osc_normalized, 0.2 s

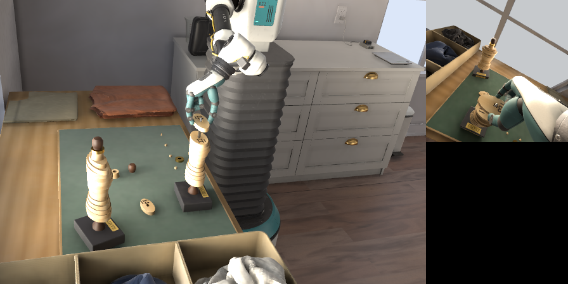R 643 -416 287, 21 1 -98, -1 -100 -1, 23, tips 14 20 124, 14 70 125, 7 45 63, -10 43 56, -22 42 50. Base. Camera 1699 -772 822, -82 31 -47, 30 95 11

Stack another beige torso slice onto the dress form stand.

[0.000, -0.002, -0.100, 0.000, 0.000, 0.000, 0.85, 0.000, 0.000, 0.000, 0.000, 0.000, 0.000, 0.000, 0.000, 0.000, 0.000, 0.000, 0.000, 0.000, 0.000, 0.000, 0.000, 0.000, 0.000]
